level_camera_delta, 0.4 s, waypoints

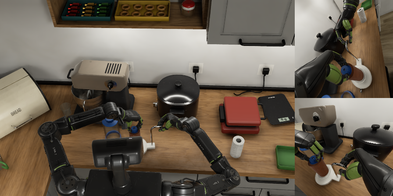R 5 1464 1126, -64 76 -3, -5 0 100, 10, tips 15 34 124, 23 60 126, 6 59 125, -10 40 66, -21 39 60. L -131 1456 1120, 0 100 0, -86 0 -51, 26, tips 14 -26 124, 24 -65 125, 6 -69 126, -10 -40 58, -21 -41 52. Camera 1637, -3 74 67, 100 4 0

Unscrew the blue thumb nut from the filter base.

R500500500500500500499t500500500i500500500m500499500r500500500l500500500 L500501499499414501485t504479494i498509498m499515495r499499499l500499499
